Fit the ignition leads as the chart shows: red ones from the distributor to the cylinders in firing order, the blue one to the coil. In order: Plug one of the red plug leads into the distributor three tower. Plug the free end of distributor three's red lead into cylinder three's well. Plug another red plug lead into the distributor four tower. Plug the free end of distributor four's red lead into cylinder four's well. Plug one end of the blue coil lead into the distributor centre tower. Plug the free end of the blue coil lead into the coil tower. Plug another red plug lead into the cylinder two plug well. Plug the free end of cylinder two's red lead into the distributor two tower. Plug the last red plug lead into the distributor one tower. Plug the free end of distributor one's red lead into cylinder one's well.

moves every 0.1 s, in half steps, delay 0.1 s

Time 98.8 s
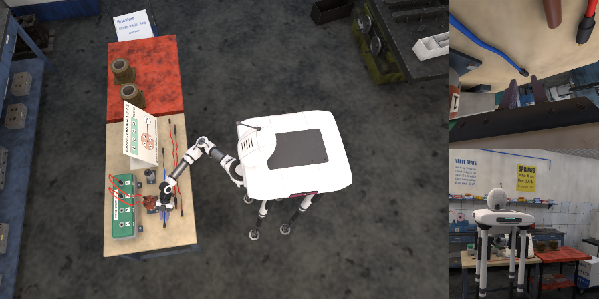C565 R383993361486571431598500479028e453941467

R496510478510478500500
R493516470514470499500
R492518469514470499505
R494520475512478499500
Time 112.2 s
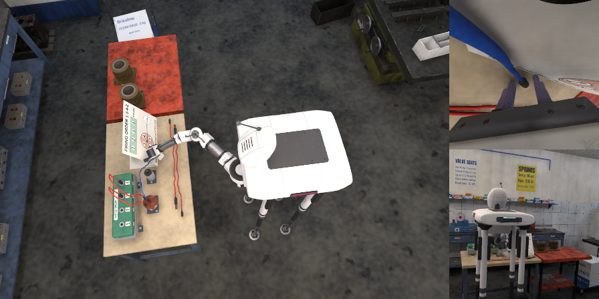C565 R365998484497590543425469559028e448906469

hold
hold
R500502500
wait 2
R499464498495502504500e513474508
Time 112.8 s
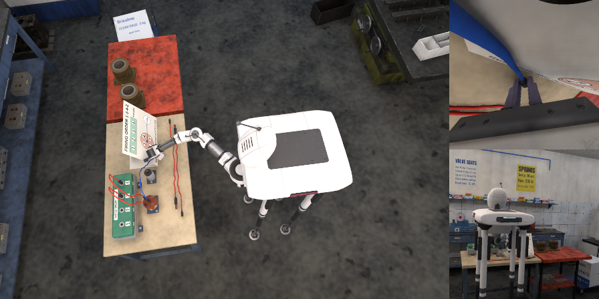C565 R365998484497590543425469559014e448906469

R501424494488506507500e523450515
R503398488481512511500e539440523
R506400478475516513500e546446526
R506416468472516516500e549456526
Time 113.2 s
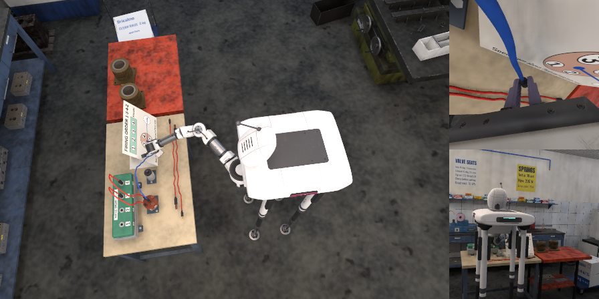C565 R366983482493594534431471566014e452898472

R507434462471516518500
R509448459470518520500
R511454457470518520500
R510458456471516521500
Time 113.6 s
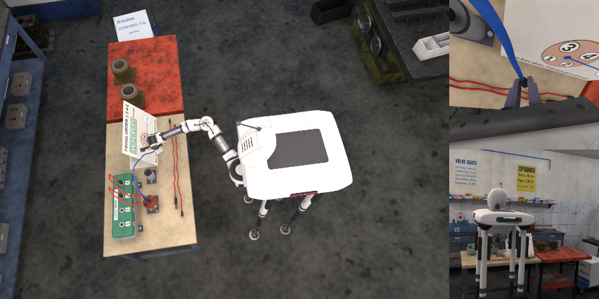C565 R368969474483597515443478579014e463890477

R507458455472514523500e553492525
R505460452472514523500e554492523
R502462452473514524500e550498521
R497464448473514527500e547504520
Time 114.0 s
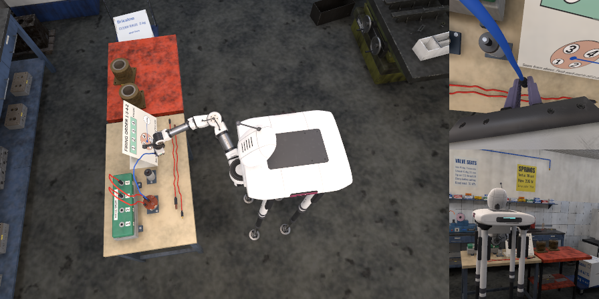C565 R369961464467594498455486588014e474888483

R493468446473512527500
R489472441476512528500
R484476437477512529500
R472482434478512531500e508508504
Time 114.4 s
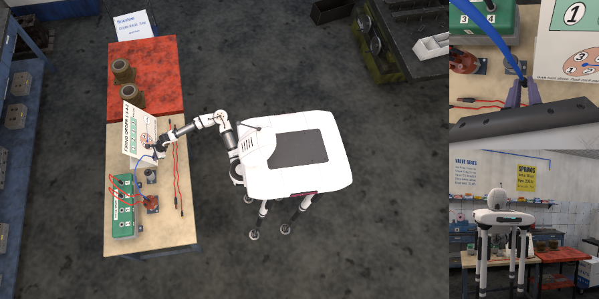C565 R367955452448584486466494594014e482890486

R462490434481510529500
R445512446488506521500
R437532462
R453540480498500504500
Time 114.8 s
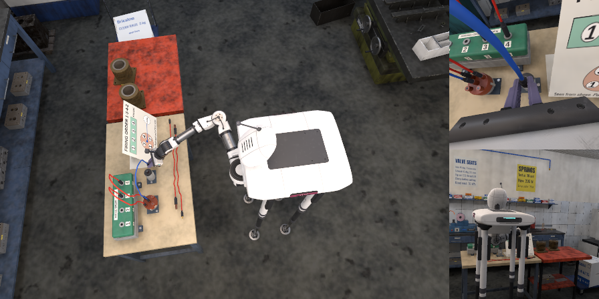C565 R358955439433572480471500596014e480893486

R477534492
R494520502e490506497
Re496496498
hold
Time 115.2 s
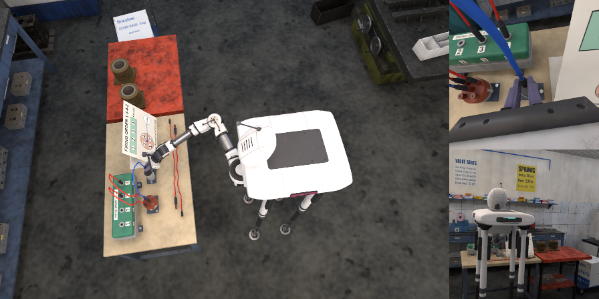C565 R353960438432571480471500596014e473898485

R502502499
hold
R500500500
hold
hold
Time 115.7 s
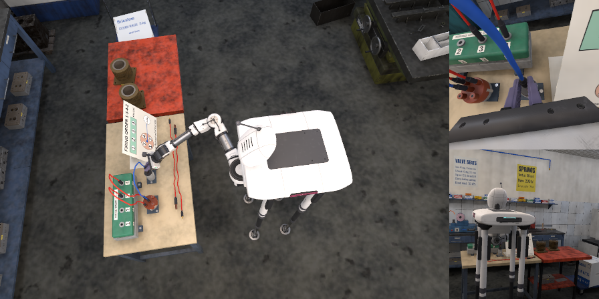C565 R353960438433571480471500596014e473897485

hold
R497504500
R496508501502500499500
R496512501503500500500
R497512500
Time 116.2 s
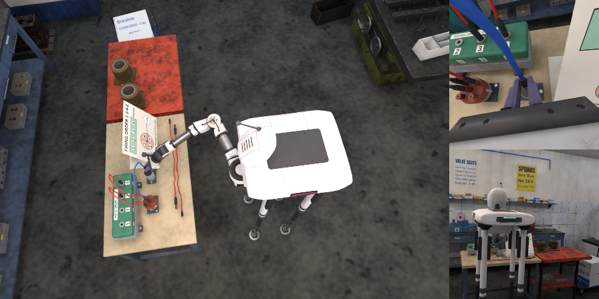C565 R352962438433571480471499596014e473898484

R499510498
R500510500
R500512500
R500512500
